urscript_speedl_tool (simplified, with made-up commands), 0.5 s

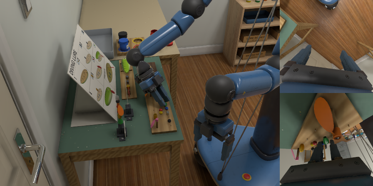R 64 774 925, 51 77 -38, 60 0 80, 25. L 187 682 590, 0 100 0, 65 0 -76, 94. Camera 814, -3 62 79, 100 5 0

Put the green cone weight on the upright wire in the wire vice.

right: speedl(in_tool([0.007, 0.002, 0.011, 0.00, -0.01, 0.00]), a=5)
right: rq_move(213)
left: speedl(in_tool([0.000, 0.000, 0.000, 0.00, 0.00, 0.00]), a=5)
left: rq_move(0)
